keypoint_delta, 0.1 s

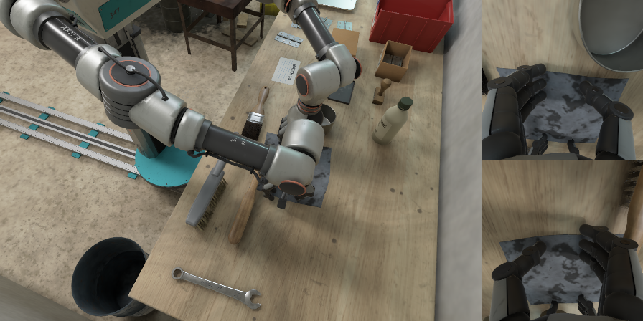R 111 691 312, -1 100 0, -96 -1 29, 48, tips 0 -33 145, 23 32 147, 0 32 146, -23 32 147. L 161 691 479, -1 100 0, 96 1 -29, 48, tips 0 34 145, 23 -32 147, 0 -32 147, -23 -32 147. Base. Camera 709, -1 86 51, 100 1 0

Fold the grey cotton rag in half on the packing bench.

R501503500502501498494500501t500500500i500499499m500501501r500499499 L501502500503501498495500501t500500500i500501500m500501500r500501500 B500500500
